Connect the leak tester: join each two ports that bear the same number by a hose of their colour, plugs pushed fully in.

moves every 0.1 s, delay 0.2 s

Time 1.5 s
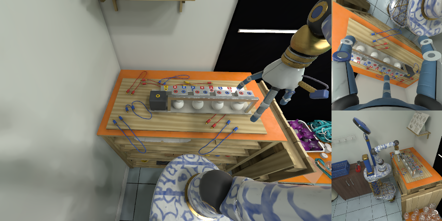C553 R579585327500600499400500502142t500418647i571541647m429541647e573537247 E502554

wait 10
R500497500
R500490500e500491500
R500483500e500482500
R500480500e500478500
R500484500e500482500
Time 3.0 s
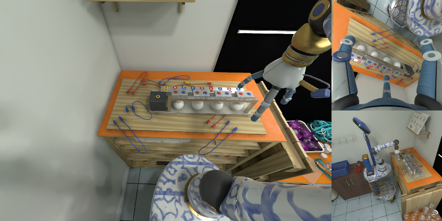C553 R579584327500600500400500502142t500418647i571541647m429541647e573537247 E502554

R500491500e501490500
hold
hold
hold
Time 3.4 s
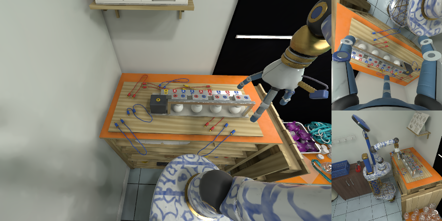C553 R579585327500600499400500502142t500418647i571541647m429541647e573537247 E502554

hold
B501502500
B504511500
B509526500
B515539500
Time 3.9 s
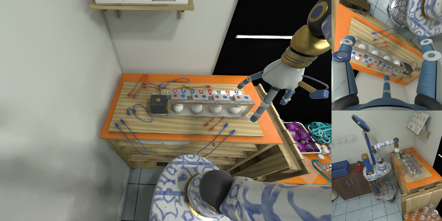C553 R579585327500600500400500502142t500418647i571541647m429541647e572537248 E502554

B518546500
B517547500
B514540500
B510527500
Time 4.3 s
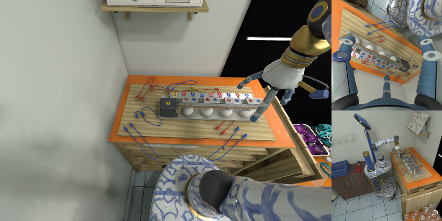C553 R579585327500600499400500502142t500418647i571541647m429541647e573537247 E502554

B505512500
hold
hold
hold
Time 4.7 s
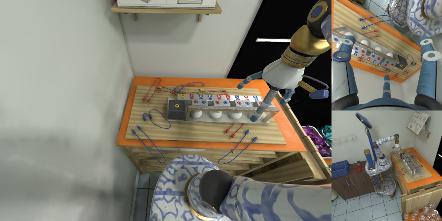C553 R579585327500600499400500502142t500418647i571541647m429541647e573537247 E502554

hold
hold
hold
R500503505500507500500t500505500i495497500m505497500
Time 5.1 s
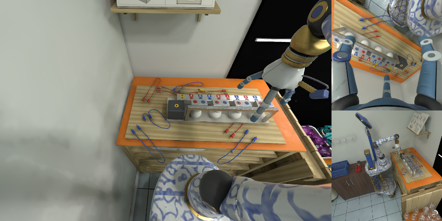C553 R579585327500600499400500502142t500418647i571541647m429541647e573537247 E502554

R501507512500515500500t500511500i491495500m509495500
R502511521501525500500t500511500i490494500m510494500
R502515527501534500500t500509499i491495499m509495499
R502517531501539500500t500507500i491495500m509495500
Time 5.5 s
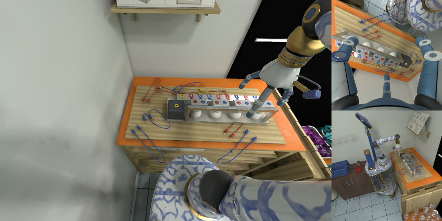C553 R579588332500600500403500524127t500428647i562536647m438536647e567534252 E502554

R502518532501541500500t500505500i490494500m510494500
R502516530501539499500t500506500i490494500m510494500
R502515529501537499500t500507500i490494500m510494500e434502559
R503516530502537499500t500508500i490494500m510494500e450511558
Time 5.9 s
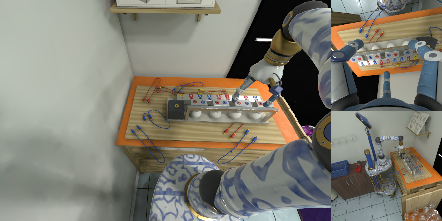C553 R580595345500600500433500574103t500437647i550529647m450529647e545529272 E502554

R505518531502539500500t500508500i490494498m510494498e467516554
R504518532502540500500t500508500i490494494m510494494e477519549
R502518532502541500500t500508500i490494490m510494490e484522545
R502518532502541501500t500508500i489494488m511494488e488523541
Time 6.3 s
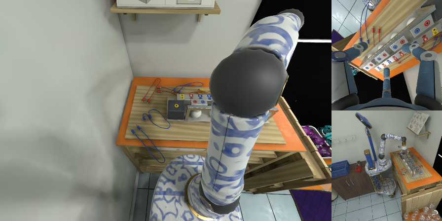C553 R581603358501600501486499599077t500447647i537521644m463521644e528536296 E502554

R502518532502540501500t500511495i496498494m504498494e491524539
R502517532502540501500t500512491i496498496m504498496e494525536
R502517532502541501500t500511488e496526533
R502517531502540501500t500510493i498499498m502499498e499527530
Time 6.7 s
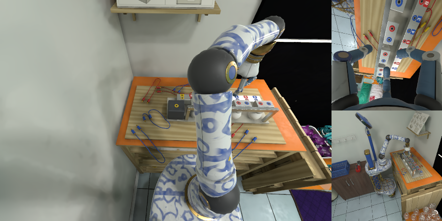C553 R582611372501600502546498589054t500460642i528516634m472516634e524547315 E502554

R502518532502541501500t500513498i487493493m513493493
R501518532502541501500t500497502i499500500m501500500
R501517532503540501500t500498497
R501516531503540501500t500495499i506503503m494503503
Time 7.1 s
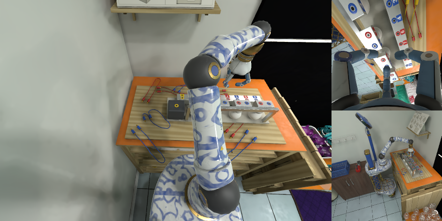C553 R583620386501600502589498545034t500472636i520512630m480512630e525559328 E502554

R501516531502540501500t500502497e509528521
R501517532502541502500e511529520
R501517533503541502500e515526517
R501517532503540502500e518525514
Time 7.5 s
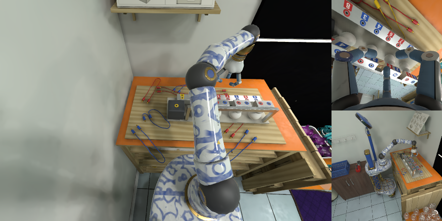C553 R584628400501600503599499486044t500469633i526515633m474515633e530572337 E502554

R501516531503539502500e520524512
R500513526502532501500
R500508518502522501500
R499503509502512501500
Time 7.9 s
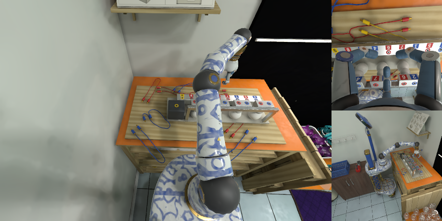C553 R585635413502600504576501435044t500470633i526515633m474515633e539583343 E502554

R499500503
R499499501501501500500
hold
hold
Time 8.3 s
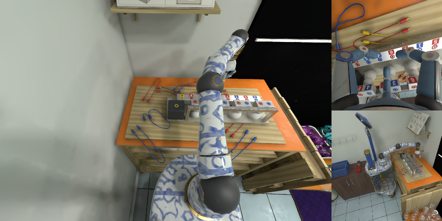C553 R585636415502600506568503427044t500470633i526515633m474515633e541584344 E502554

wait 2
E499496
E497479
E493457
E491445
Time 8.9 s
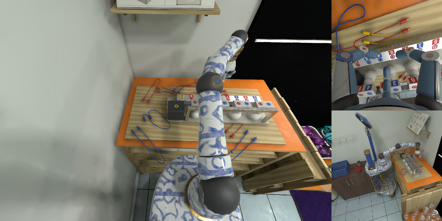C552 R584637415502600506569503427044t500470633i526515633m474515633e540584343 E502552

E493453
hold
hold
hold
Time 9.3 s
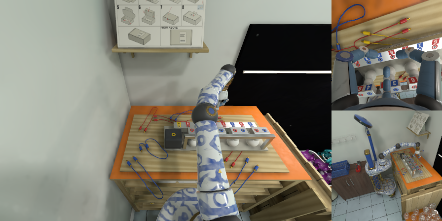C541 R578640415501600506571503430044t500470633i526515633m474515633e536588342 E500541

hold
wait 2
R501499500500499500500t500502500i499500500m501500500
R501501501500493499500t500508500i495497500m506497500
R502503502500485497500t500512500i490494500m510494500
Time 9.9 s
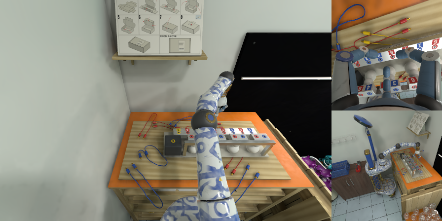C540 R578640415501600506572503430044t500470633i526515633m474515633e537588342 E500540

R503505503500475495500t500503499i495497498m504497498
R504507504499466494500t500511493i484491489m515491489
R505508504498461493500t500501500i497498500m503498500e497505501
R505508505498459492500i499500503m501500503e495505502
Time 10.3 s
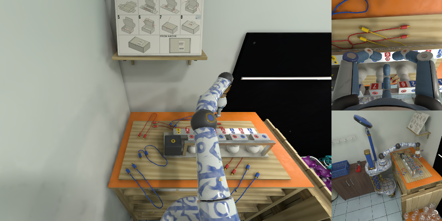C540 R579642417505600507592498460022t500480631i516509630m484509629e536588342 E500540

R504508505498460492500t500497502i501501503m499501503e494503501
R504509504497460492500t500511494i486492490m514492490e495502501
R505509505496460492500t500501501i501500501m499500501e497504501
R505508505495460491500
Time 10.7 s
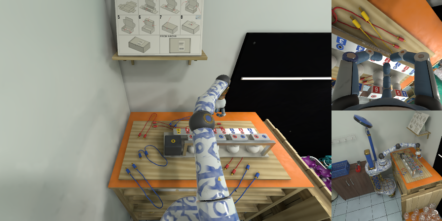C540 R581646419512599509597486520011t500484630i511506629m489506629e534590343 E500540

R505508504494460491500
R504508505494460491500
R505508505493460491500m499501501
R505508505492460491500
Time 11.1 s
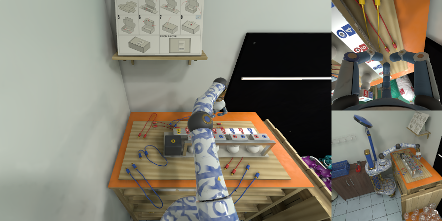C540 R584650421519598511566479573018t500482633i515508632m485508632e533591343 E500540

R505508505492461491500e497505501
R504508504492462491500e495506502
R504508504491461490500
R505509505490461490500
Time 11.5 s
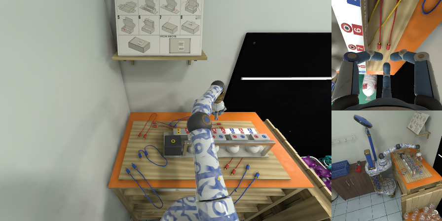C540 R586654423525596512510485598019t500482633i515508632m485509633e532593343 E500540

R505509505489462490500
R505509505488462489500
R504508504488462489500
R504508504487462490500
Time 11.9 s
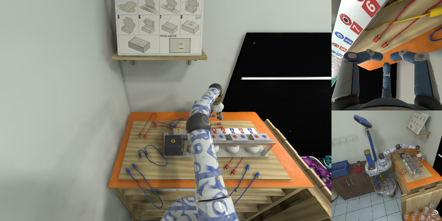C540 R588658425532594514453503588019t500482633i515508632m485509633e532594344 E500540

R505508505486463490500e500507501
R505509505486463489500e498508502
R504509505486463489500
R504509504485463489500
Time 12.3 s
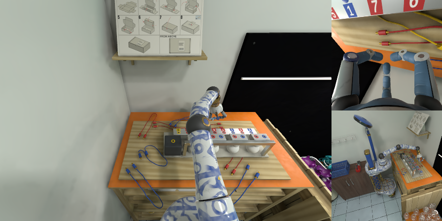C540 R590662428538591516416528546019t500482633i515508632m485509633e532597344 E500540

R505511505484464488500
R505515505484466488500
R504522504487473491500
R502528502491481494500
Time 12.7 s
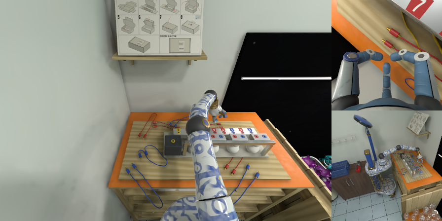C540 R593666430545588517413547488019t500482633i515508632m485509633e533600345 E500540

R501523501496490497500
R500514500499496499500
R500505500
hold
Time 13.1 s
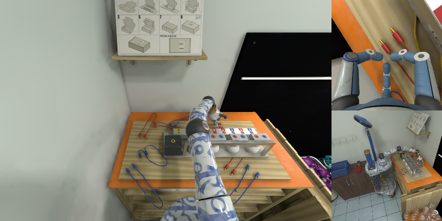C540 R593676430547587518419550468019t500482633i515508632m485509633e533604346 E500540

hold
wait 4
R500501499
R499503498
R498504498
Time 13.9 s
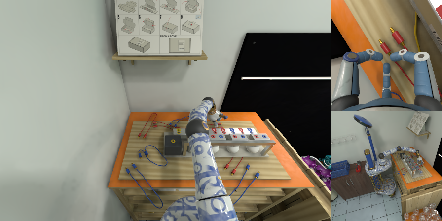C540 R593676430546587518419550469019t500482633i515508632m485509633e533604346 E500540

R498505499e495506501
R499505500e497507501
R500505500
R501504499
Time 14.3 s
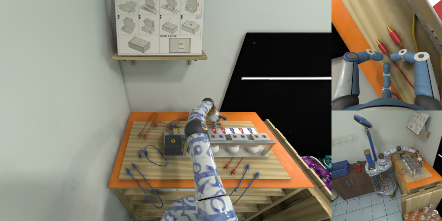C540 R593678430546587518419550468019t500482633i515508632m485509633e531606346 E500540

R500503500
R500503500
R501504500i500501501
R500500500i500502501
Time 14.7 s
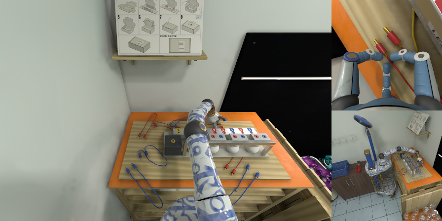C540 R593680430546587518419550468019t500482633i515508632m485509633e531606346 E500540

hold
hold
hold
Ri501503501
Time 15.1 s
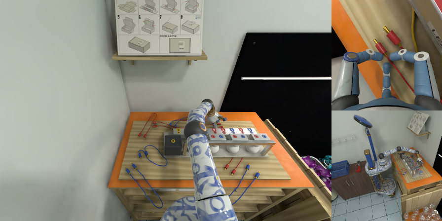C540 R592680430546587518419550468019t500482633i515508633m485509633e531606346 E500540

hold
R501500500t500504500i497500500m503498500
R501500500500501500500t500502499i498500499m502499499
Rt500504498i495497497m505497497
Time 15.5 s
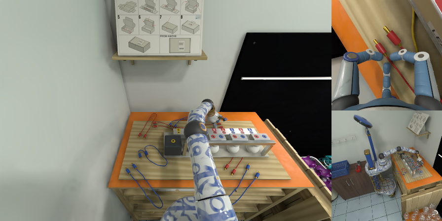C540 R593680430546587518419550468019t500482633i515508633m485509633e531606346 E500540

Rt500500499i499500500m501500500
Rt500502499i497498498m503498498
Rt500501501i499500501m500500501
Rt500501500i498499499m502499499
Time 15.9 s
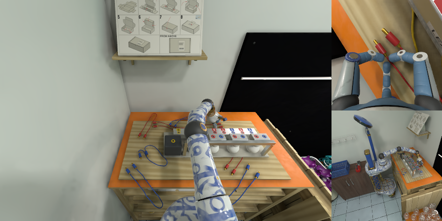C540 R593680430547587518419550469012t500485631i512507631m488507631e532607346 E500540

Rt500503498i495497497m505497497
Rt500501500i499500500m501500500
R500501500t500502499i497499499m502499499
Rt500499502i503502503m497502503
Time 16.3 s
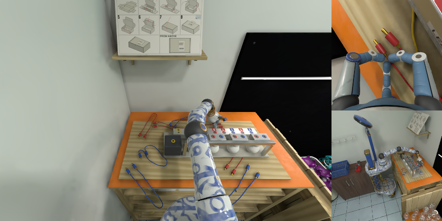C540 R593680430547587518419550469005t500488631i509505630m492505630e532607346 E500540

R500501500i503502503
R500501500t500501502i500500503m500500502
Rt500504501i497499502m503498501
Rt500505500i496498500m504498500
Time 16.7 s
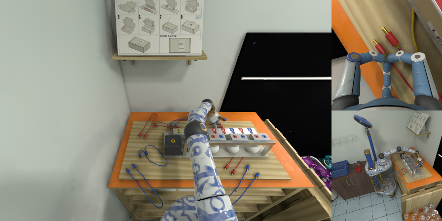C540 R593680430547587518419550469008t500488632i510505632m490506632e532607346 E500540

Rt500505501i495498500m504497500
Rt500504500i495497499m505497499
Rt500505500i494497499m505497499
Rt500505499i493496498m506496498
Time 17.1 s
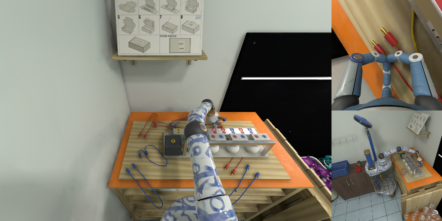C540 R593680430547587518419550469000t500493633i507504634m492504634e532607346 E500540

R501498500t500506499m507496498
R501495501t500502499i496498497m504498497
R501489500t500505496i492496494m507496494
R500483500t500508494i488493491m511493491
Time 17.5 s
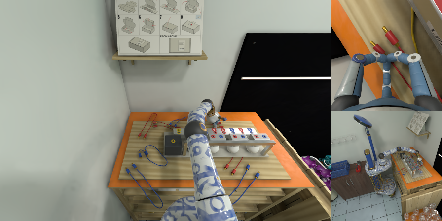C540 R593680430547587518419550469000t500494635i507504636m493504636e532606346 E500540

R500481500t500510493i486492489m514492489
R500483500t500510493i486492489
R500489500
hold
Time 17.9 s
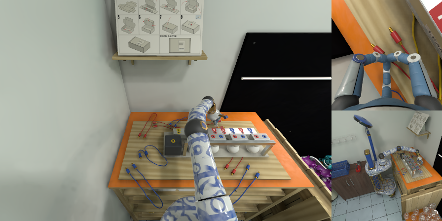C540 R593673430546587518419550469000t500495634i507504636m493504635e532602346 E500540

hold
hold
hold
hold
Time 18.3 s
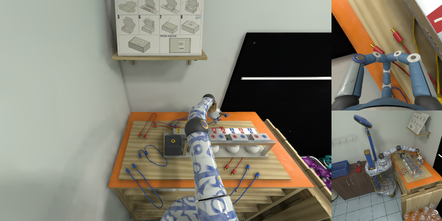C540 R593671430547587518419550469000t500495634i507504636m493504635e532601345 E500540

hold
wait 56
R496496502503499501500
R491492506507498503500
R484485511512497505500
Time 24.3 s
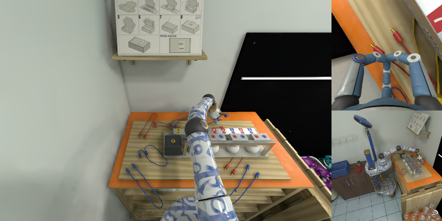C540 R593671430546587518419550469000t500495634i507504636m493504635e531600345 E500540

R478481515516496507500
R475479515518496507500
R475478515517497507500e490471487
R474476514516497508500e493473488
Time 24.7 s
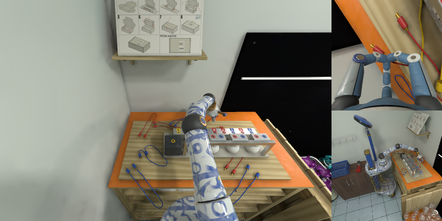C540 R584664436538585537416548475000t500495634i507503636m493504635e526588341 E500540

R473475513514497507500i486493489
R471474511512497506500
R470473509510498506500
R471472505506499506500
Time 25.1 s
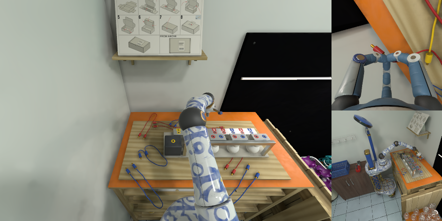C540 R572654442527577557412544482000t500495634i507503636m493503635e523578336 E500540

R472469503503499505500
R478464502503500503500
R490458502503501502500
R507457502503502500500e500491493
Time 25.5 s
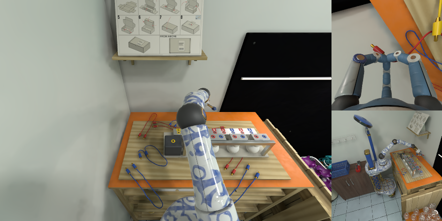C540 R560641445520574564409539484000t500495634i507503635m493503635e519570330 E500540

R522457503504502498500e506493496
R532459504505502497500e512494498
R537461503506503497500
R538463503506503497500
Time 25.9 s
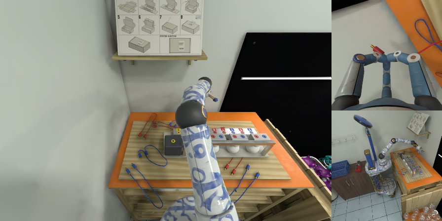C540 R566619446523569568409541489000t500495634i507503636m493503635e522567328 E500540

R539462502506503496500
R537461502506502496500
R534462503507502496500
R531462503509502496500
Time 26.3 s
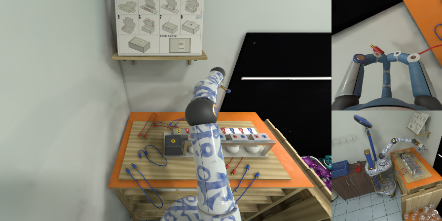C540 R581605447529563572411545496000t500495634i507503636m493503635e530564328 E500540

R527462503510502495500
R524461503511502495500
R521461503513502495500e507496497
R519462503514501494500e505495496
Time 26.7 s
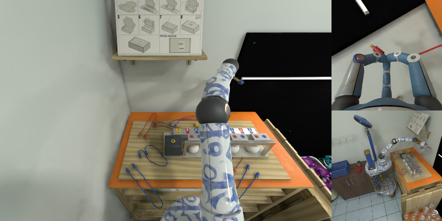C540 R594588449534551579414551505000t500495634i507503636m493503635e537563327 E500540

R516462503514501494500e508494495
R517462502514501495500e511494495
R516464502513501495500e512496496
R512472502510501496500
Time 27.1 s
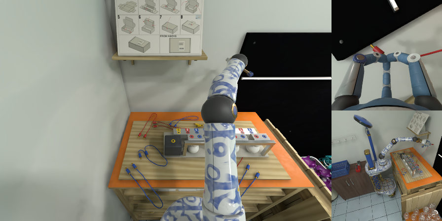C540 R603570451539531587418555517000t500495634i507503636m493503635e540560326 E500540

R508482502507500497500
R504490501
hold
hold
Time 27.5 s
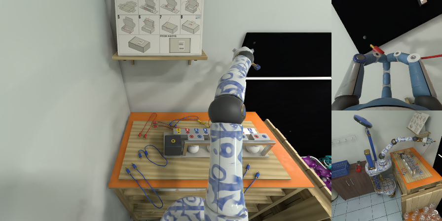C540 R607559452541518590421556525000t500495634i507503636m493503635e544560325 E500540

hold
hold
hold
hold
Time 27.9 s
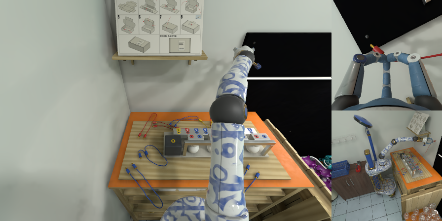C540 R607559452541518590421556525000t500495634i507503635m493503635e544560325 E500540

hold
hold
hold
hold
